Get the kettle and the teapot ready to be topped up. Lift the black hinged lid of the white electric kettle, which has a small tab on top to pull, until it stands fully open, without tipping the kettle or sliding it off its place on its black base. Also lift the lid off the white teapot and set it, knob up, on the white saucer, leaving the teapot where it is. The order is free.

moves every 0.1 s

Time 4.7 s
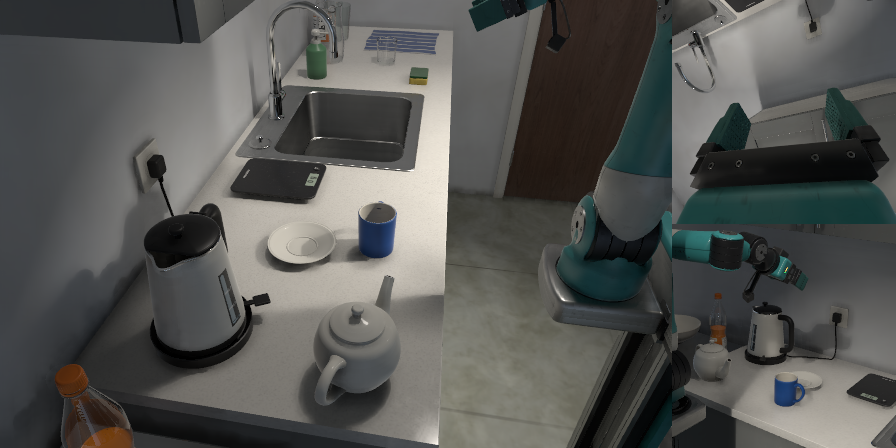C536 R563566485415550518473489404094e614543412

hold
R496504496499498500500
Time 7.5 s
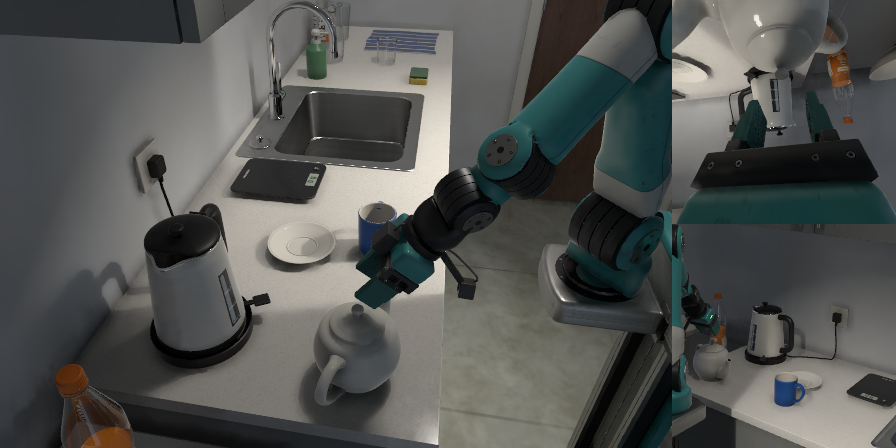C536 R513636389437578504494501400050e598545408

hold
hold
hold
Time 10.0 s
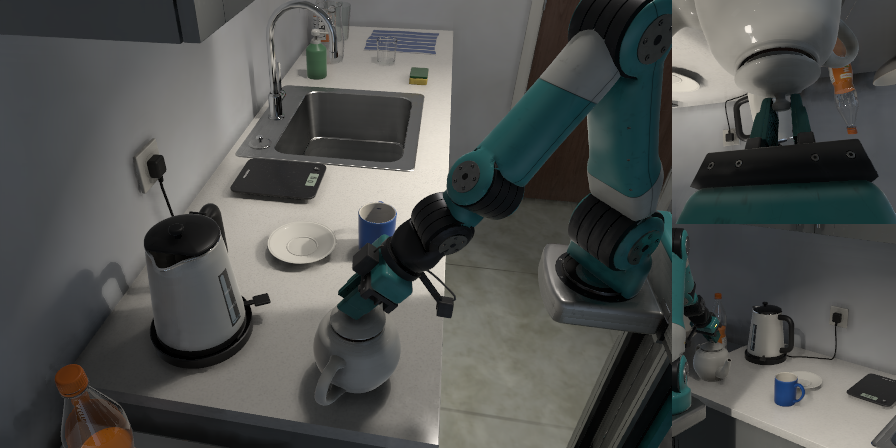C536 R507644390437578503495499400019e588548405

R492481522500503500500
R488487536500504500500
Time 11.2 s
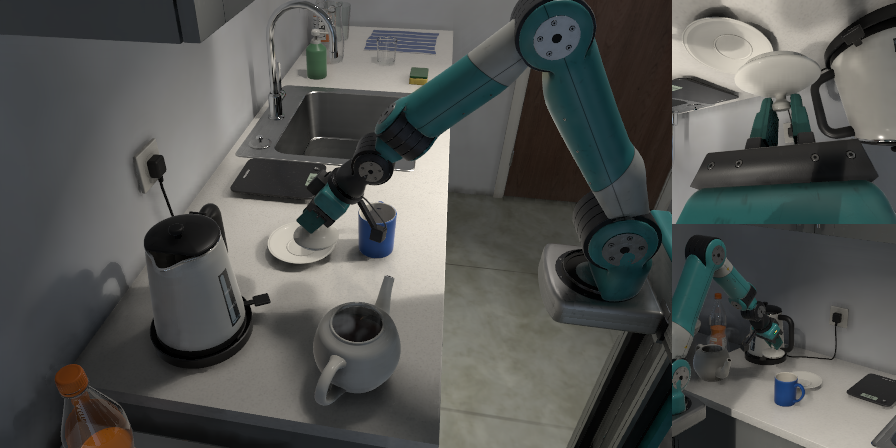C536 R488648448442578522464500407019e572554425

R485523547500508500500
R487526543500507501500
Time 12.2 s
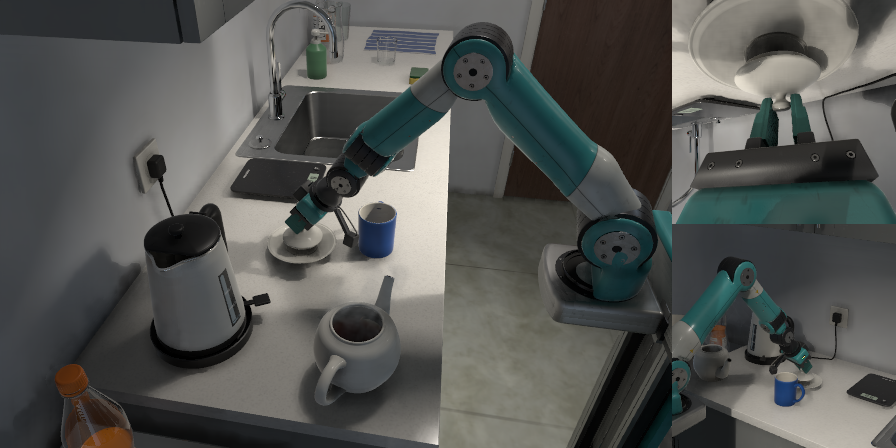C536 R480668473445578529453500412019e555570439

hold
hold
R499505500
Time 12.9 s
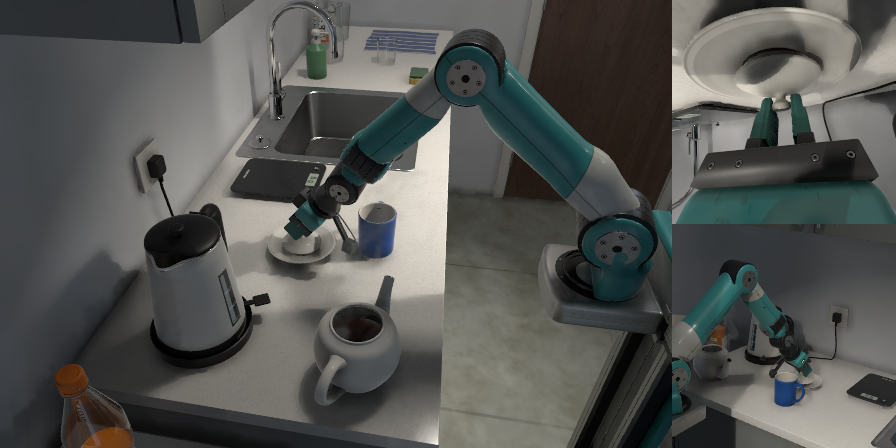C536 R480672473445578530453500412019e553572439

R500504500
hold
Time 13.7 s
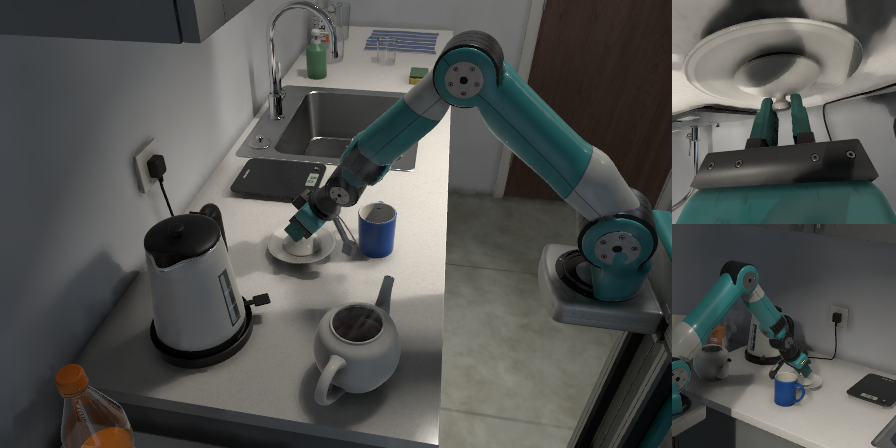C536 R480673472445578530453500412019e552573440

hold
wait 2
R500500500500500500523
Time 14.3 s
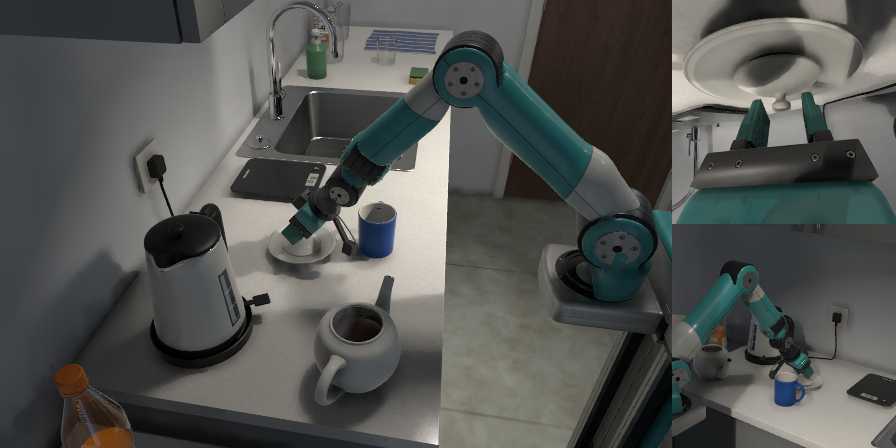C536 R480673472445578530453500412042e552573440

hold
R500499500
R500491500
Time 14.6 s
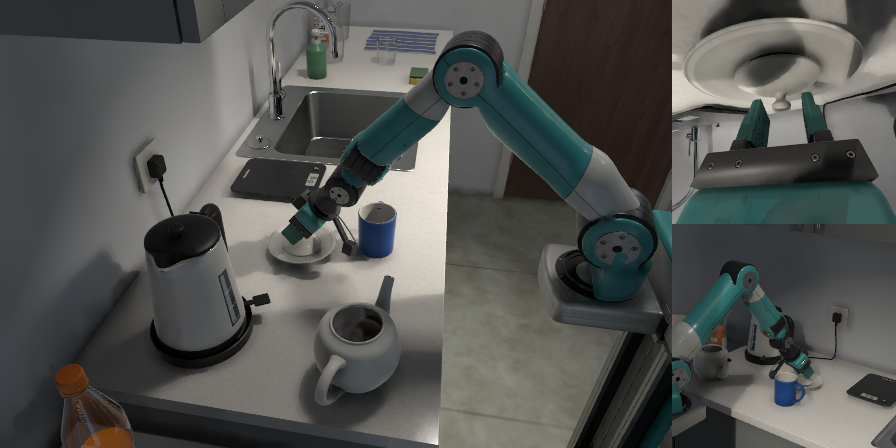C536 R480673472445578530453500412042e552573440

R500480499
R498470496500499500500
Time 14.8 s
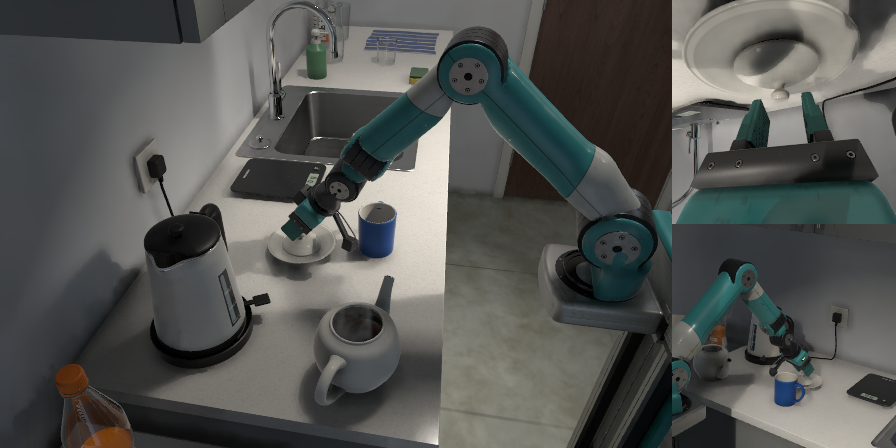C536 R480669472445578530453500412042e554571439

R496463491500498501500
R492457484500496501500
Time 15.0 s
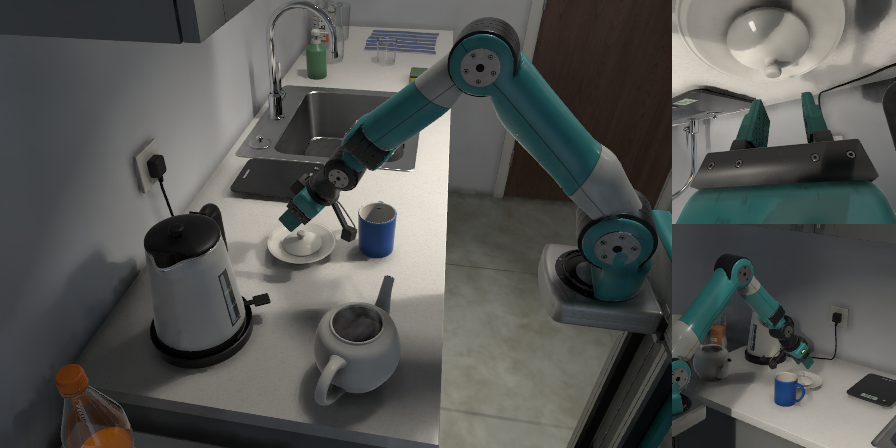C536 R479661471444577529454500411042e558566437

R490456477500495500503
R487455472501493501500
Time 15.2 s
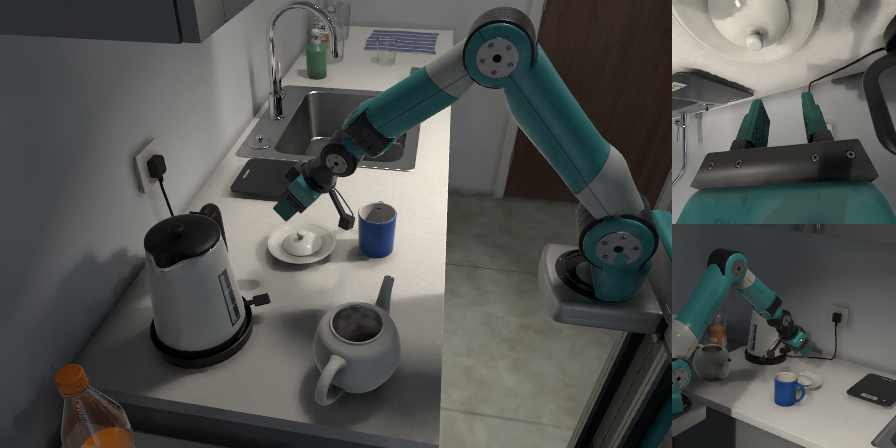C536 R477652466442577527458500409045e562562434

R486457470501492501500
R484459467500492501503
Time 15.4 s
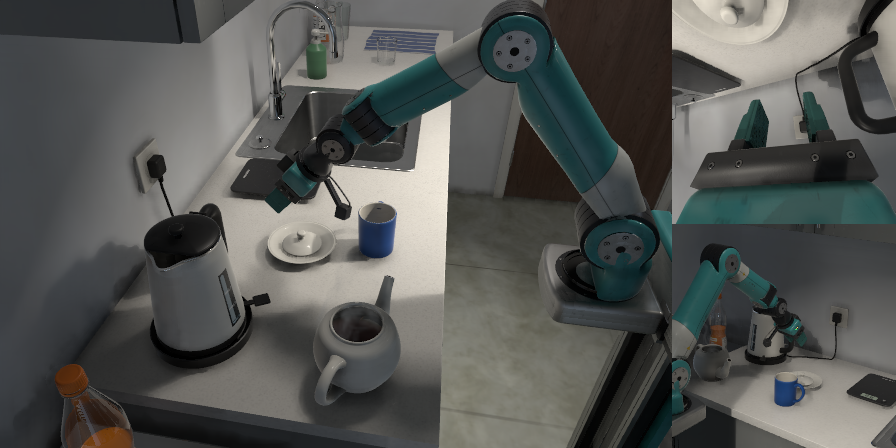C536 R474642459440576524463500407045e565559430

R483461465500492501505
R483463464500491502500
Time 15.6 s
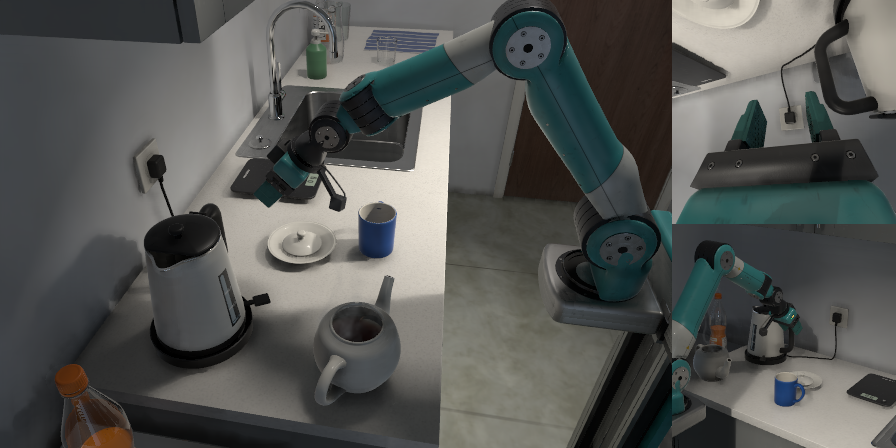C536 R470634452438576521468500405050e567557427

R482464462500491502500
R481467461500492501500
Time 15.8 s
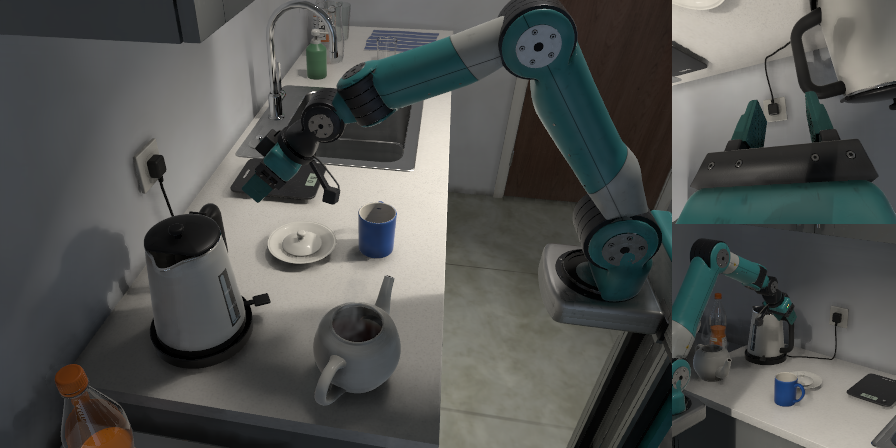C536 R466626444436575516475500403050e569556424

R479470459500492501500
R478473457500491501500
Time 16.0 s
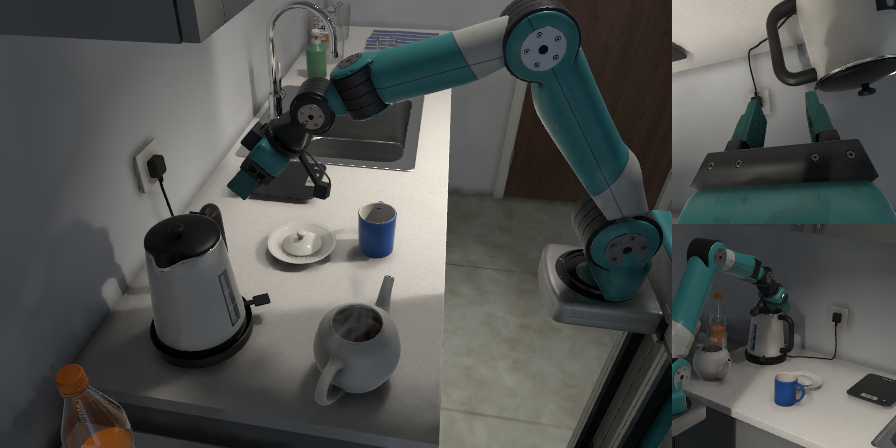C536 R462619435435575513481500402050e568556421

R477477457500492501500
R475482456500493502500
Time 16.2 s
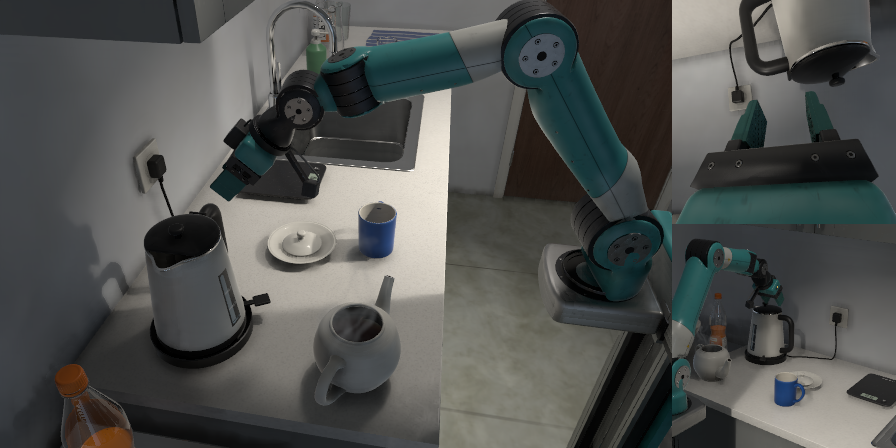C536 R457614425434574509487500401050e566558418

R474488458500494502500
R475495465500496501500
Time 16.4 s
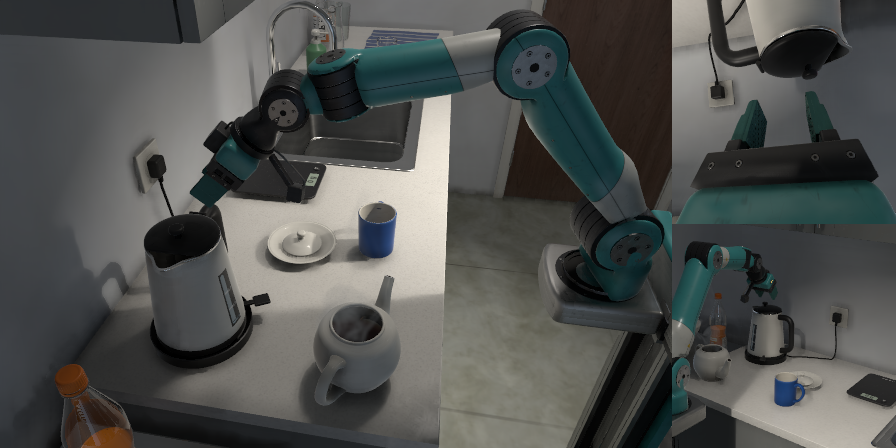C536 R451611416432573506491500400050e562561415

R479502475
R484506486500499500500
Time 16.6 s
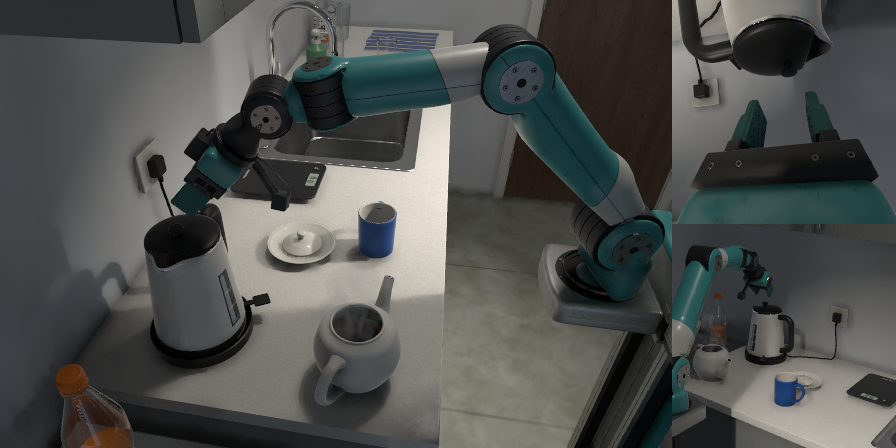C536 R447611410432574505493500400050e558564412

R490506494
R495504498
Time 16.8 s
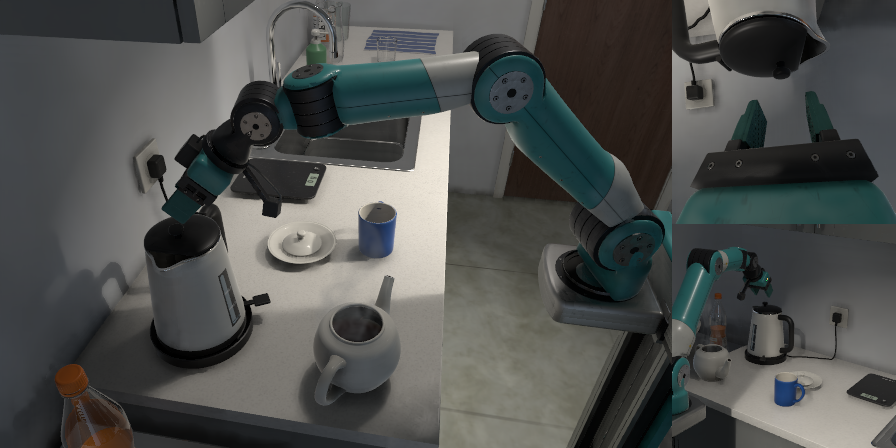C536 R444612409432574504493500400050e555566412

hold
hold
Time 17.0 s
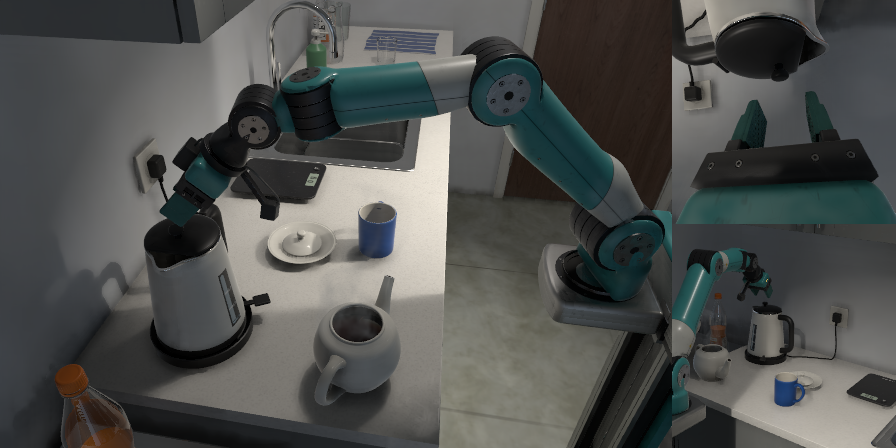C536 R444613409432573504493500400050e555567412

hold
hold
R495506501500500500496
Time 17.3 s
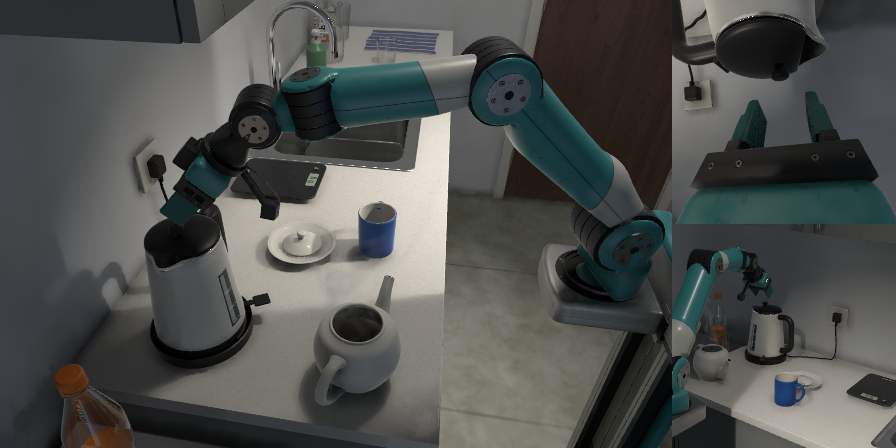C536 R444613409432573504493500400050e555567412

R489513502500499500490
R486518502
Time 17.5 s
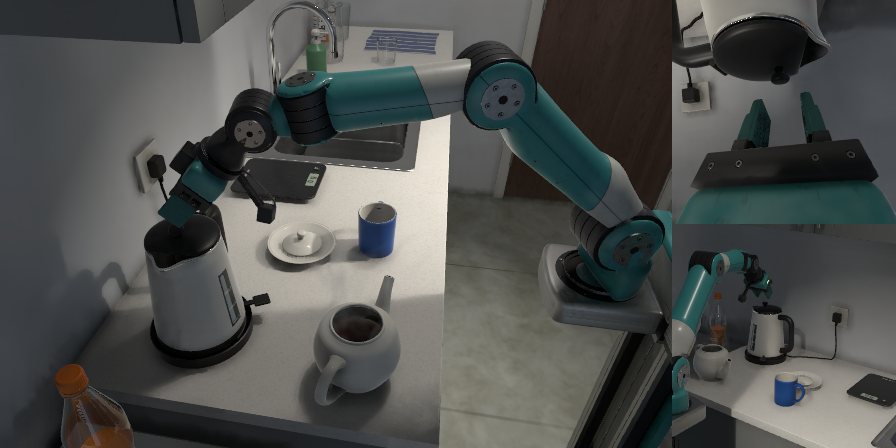C536 R441616409432574504494500400040e553569412

R488518501
R491516500
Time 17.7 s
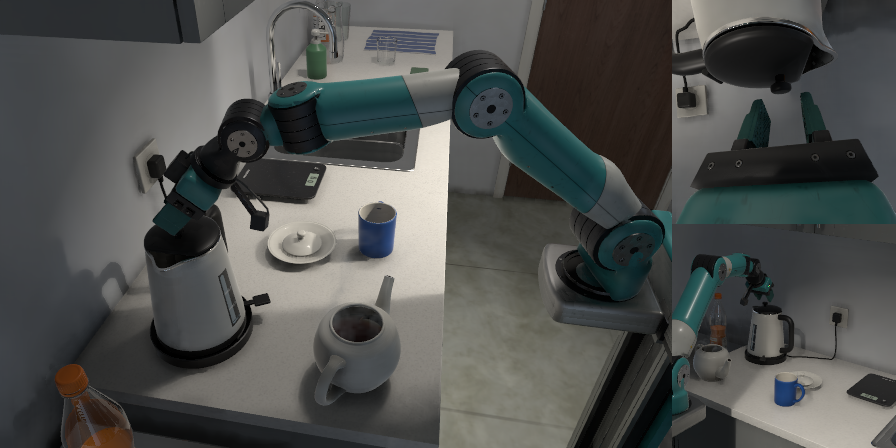C536 R439620409432574504494500400040e550572412

R495511501500500501500
R498507500
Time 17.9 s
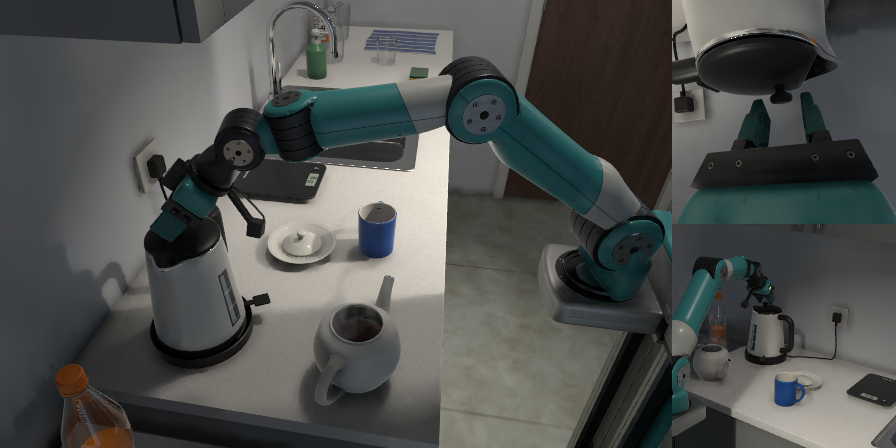C536 R437622410432573504494500400040e548573412

R499506500
hold
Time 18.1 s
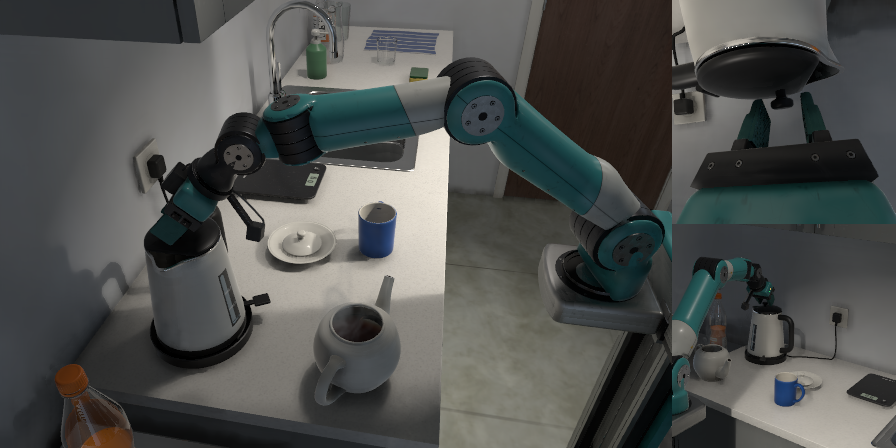C536 R437623410432573504494500400040e548574412

R500501500
R500500500500500500480
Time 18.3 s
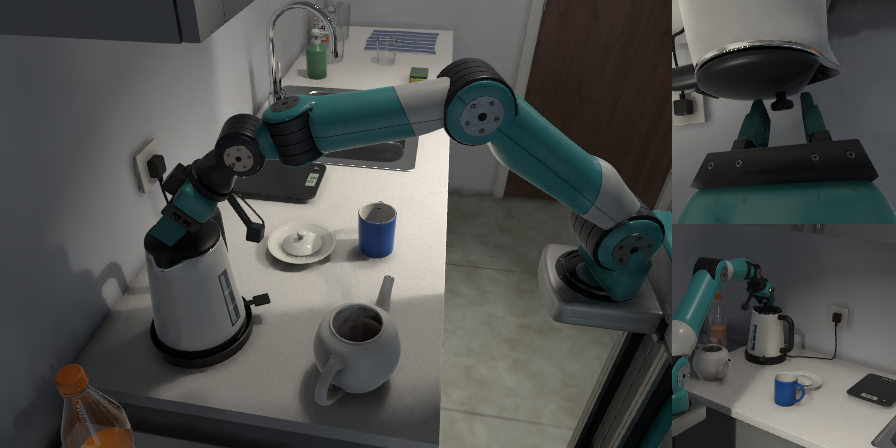C536 R437624410432573504494500400040e548574412

hold
hold
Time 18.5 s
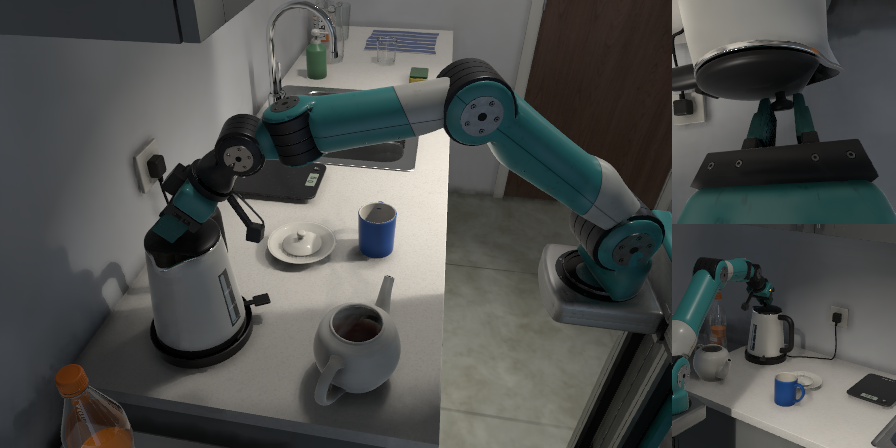C536 R437624409432573504494500400023e548574412

hold
hold
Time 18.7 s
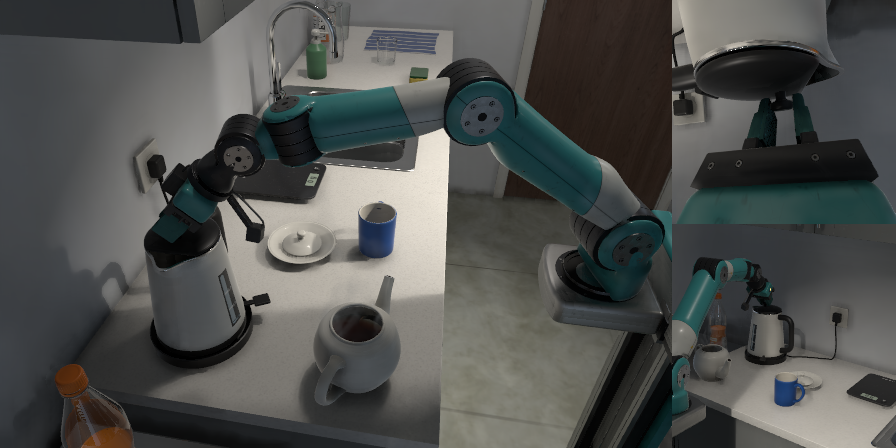C536 R437624409432573504494500400023e548574412

hold
R501497501496500501500
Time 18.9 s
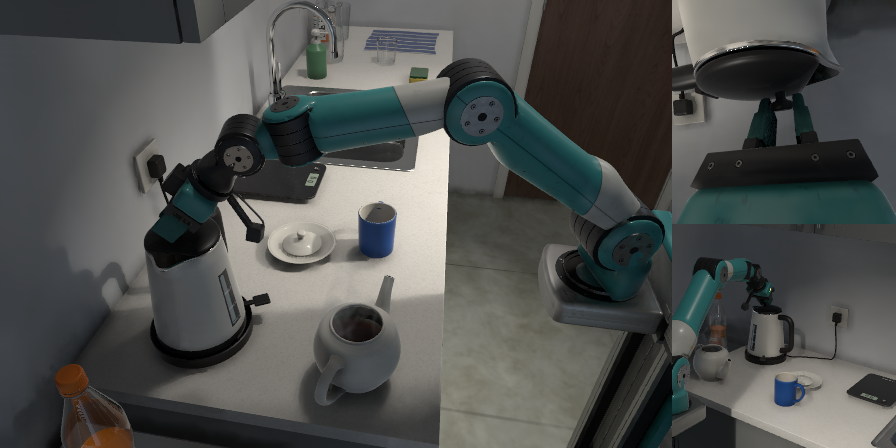C536 R437624409432573504494500400023e548574412

R501494502492500501500
R501491504487500502500
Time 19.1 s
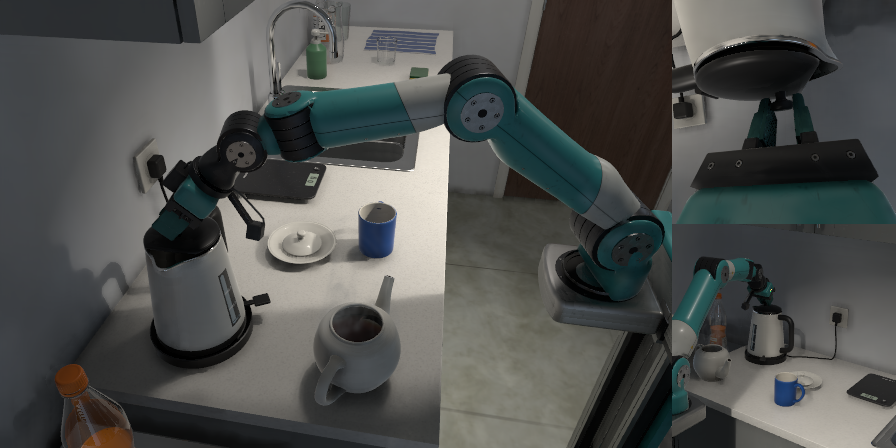C536 R437623410431572499494494400023e549573414

R501489506484500503500
R502488507482500504500
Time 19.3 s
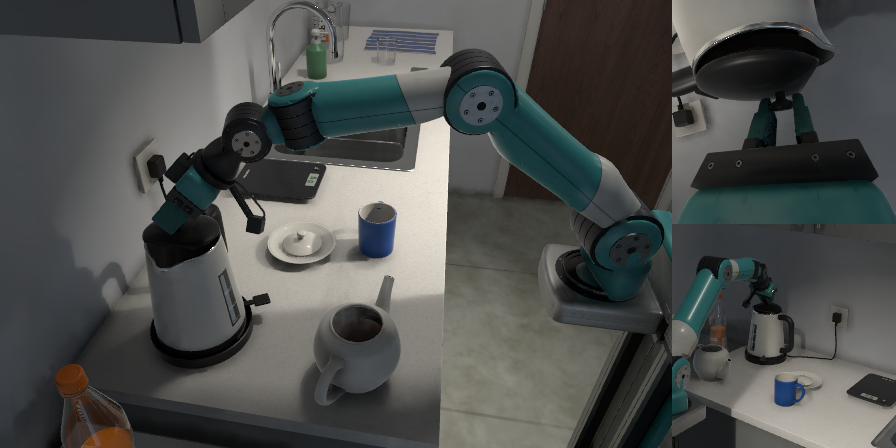C536 R437620411430570491495482402023e550572417

R502489508481500504500
R502489509481500503500
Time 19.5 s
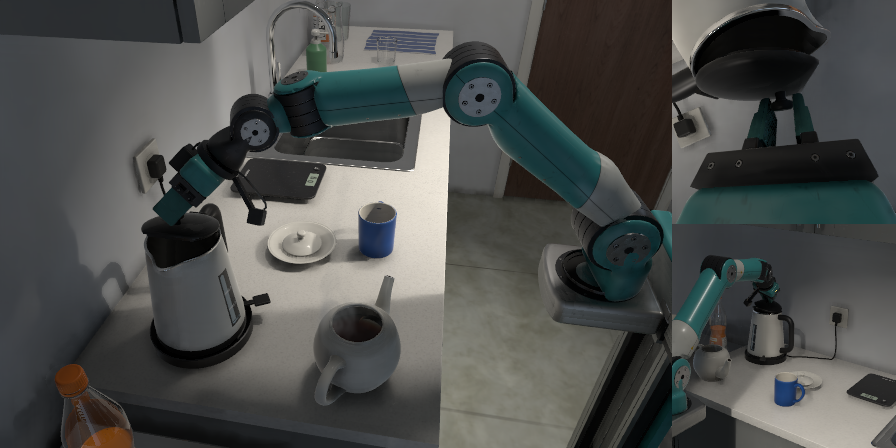C536 R438618412427566481495468405023e550571422

R502490510481500503500
R502490511481500504500
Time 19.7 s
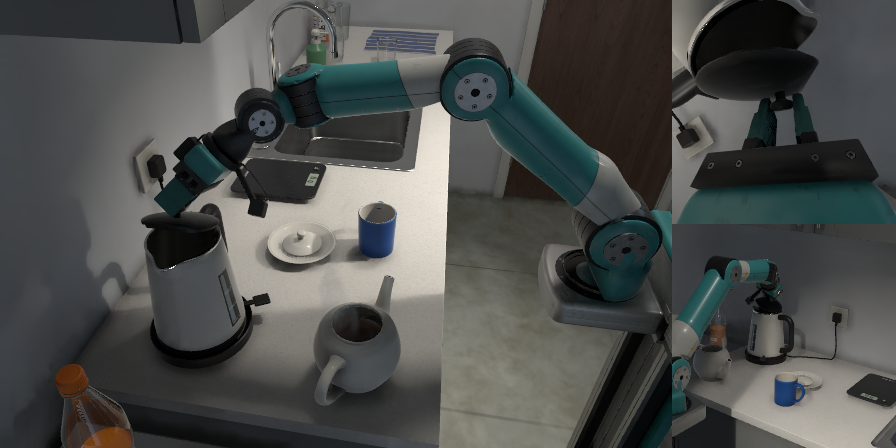C536 R438616414426561472496454411023e551571426

R502491511481500504500
R502492512481500503500
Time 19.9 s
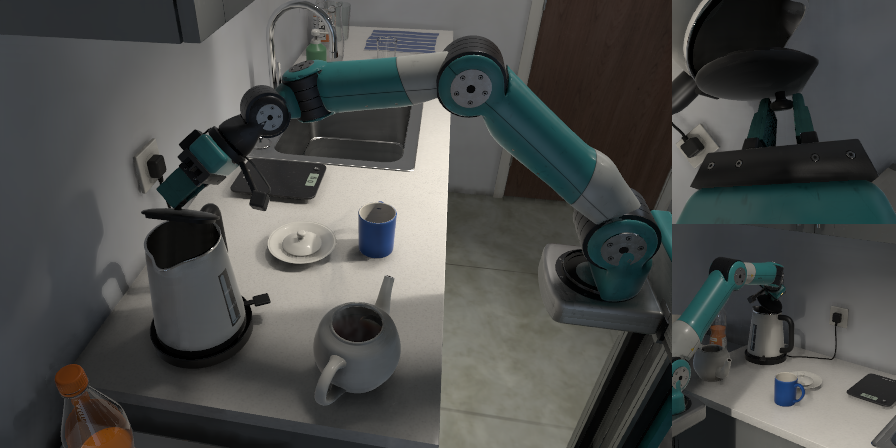C536 R439614416424554464498442418023e551572430

R502493512481500503500
R503494512482500504500
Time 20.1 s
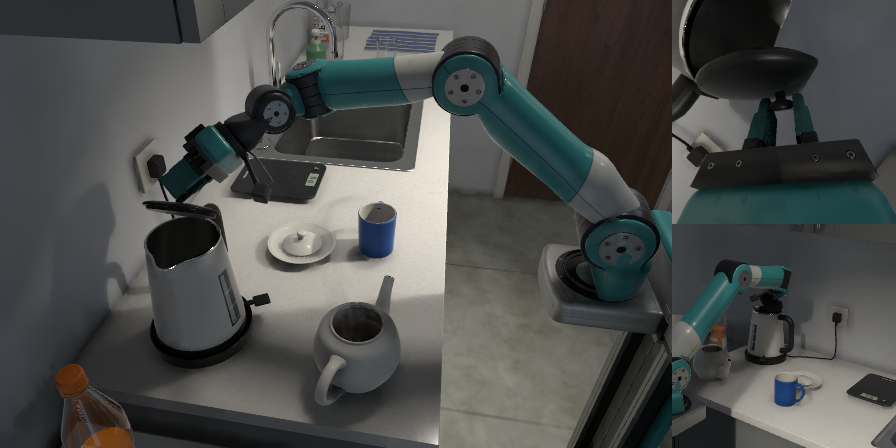C536 R439612419423547456499431428023e550574434

R503495513481500504500
R502496513481500503500
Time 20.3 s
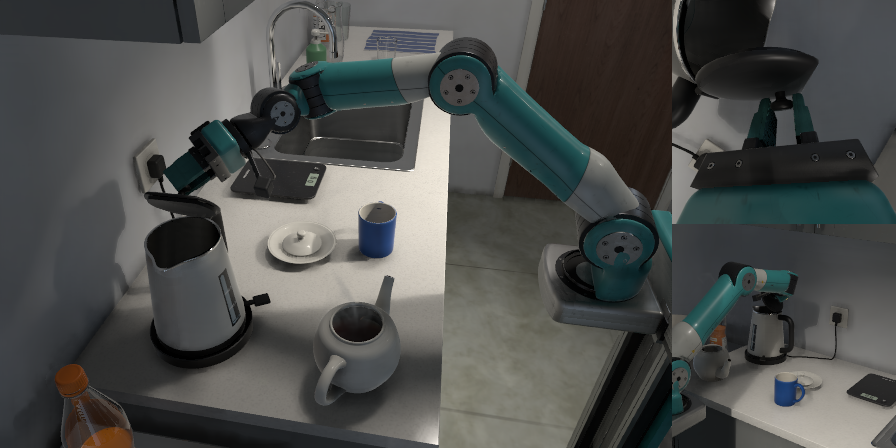C536 R440611421422538450501421438023e550575438

R503497514481500503500
R503498514481500504500
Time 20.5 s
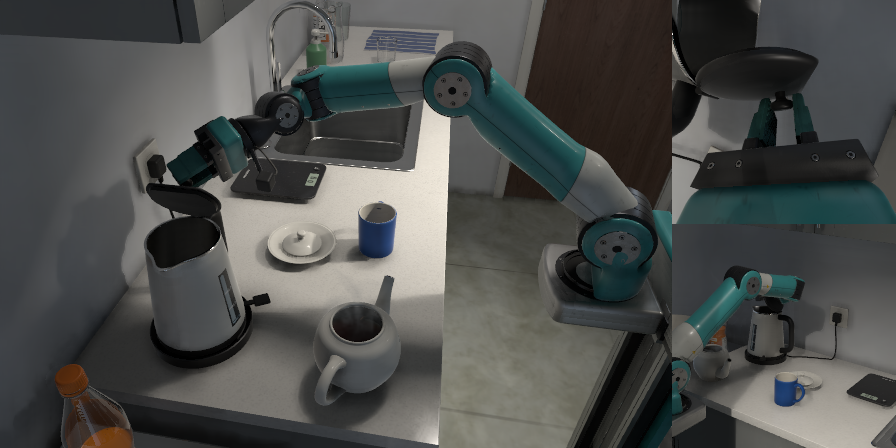C536 R440610424421528445503413450023e549578442

R503499514481500504500
R502500514482500503500
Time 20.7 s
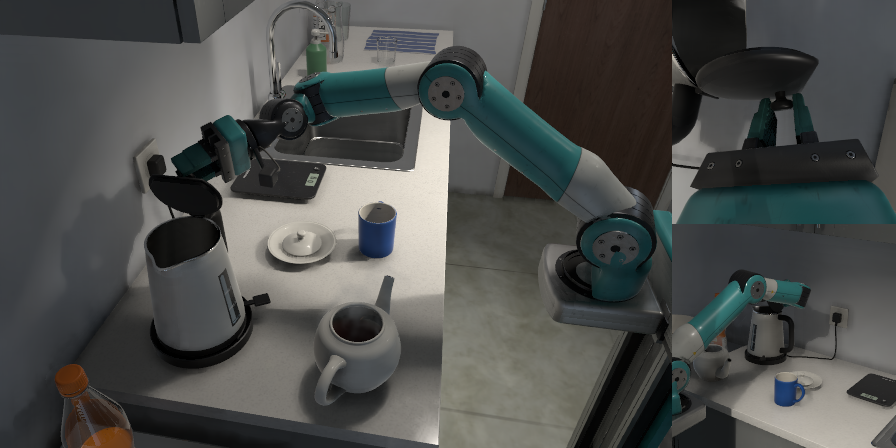C536 R441610427420518442506407463023e548581445

R502501513483500503500
R502502510486500503500
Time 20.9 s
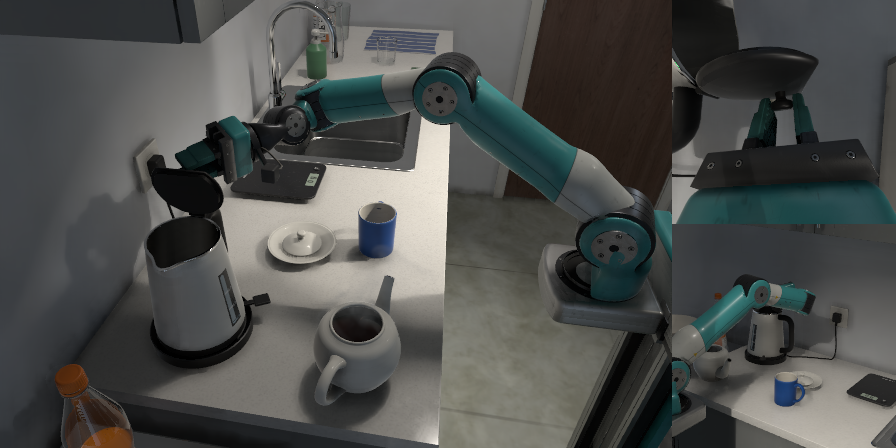C536 R441610430420508440508403476023e547584448

R501502507491500502500
R501501504496500501500
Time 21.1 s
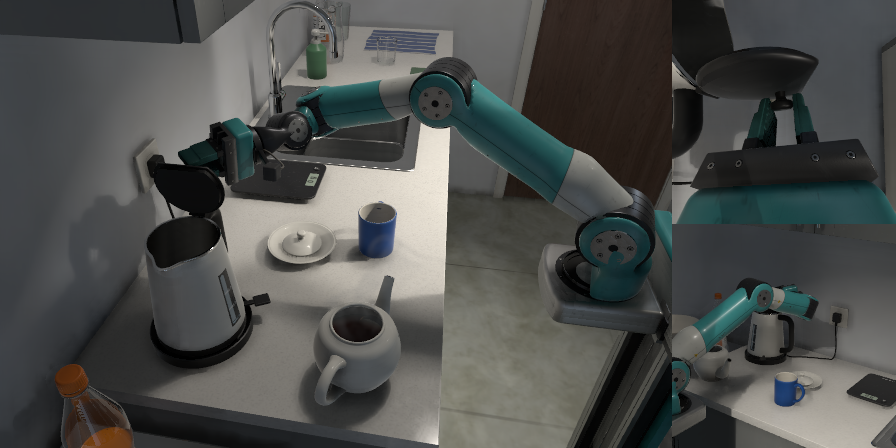C536 R441610432420502440510402484023e546587450

hold
hold
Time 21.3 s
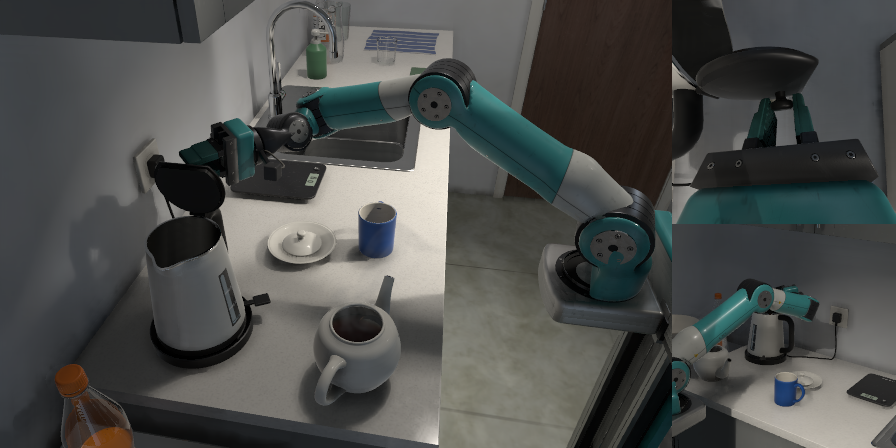C536 R442610432420501440510402485023e546587450

R500501500500500500521
hold
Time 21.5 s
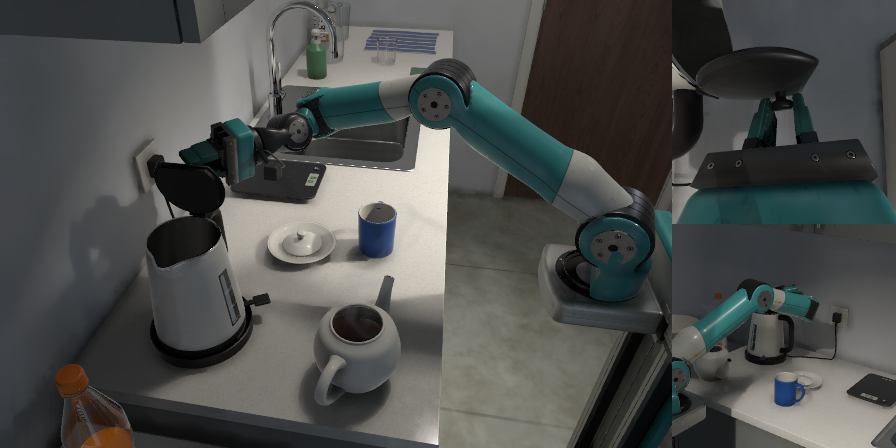C536 R442610432420501440510402485027e546587450

hold
hold
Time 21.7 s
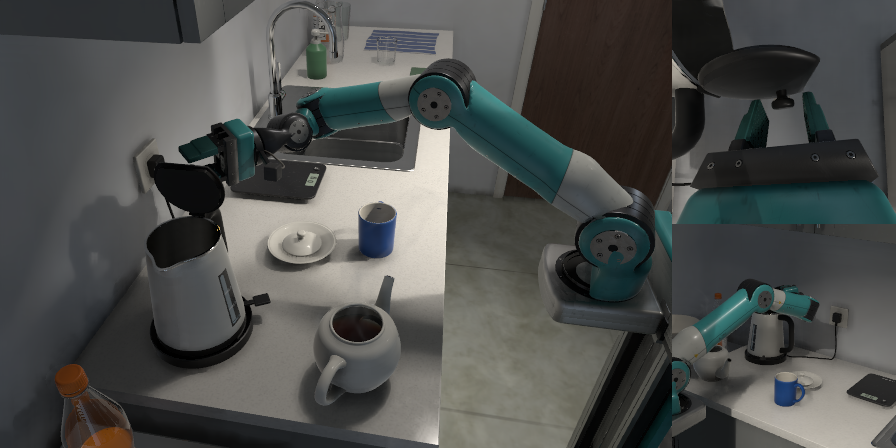C536 R442610432420501440510402485044e546587450

R501500501500500500504
R507500504501500500500
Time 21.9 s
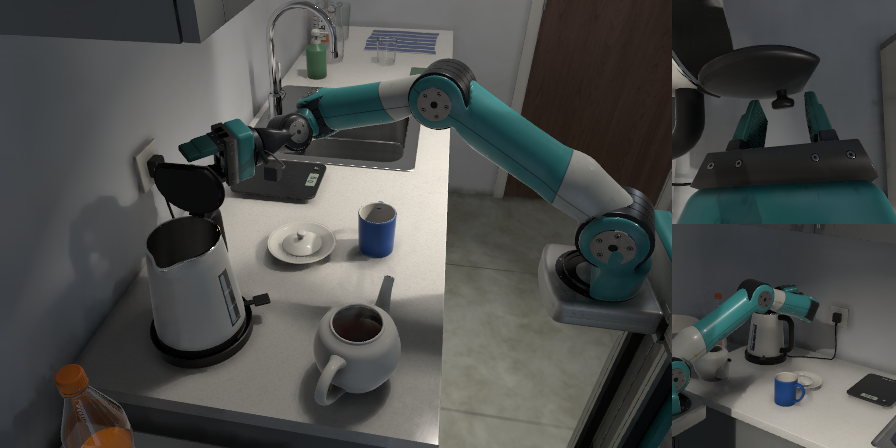C536 R442610432420501440510402485048e546587450

R515500509503500500507
R526499514507500499500
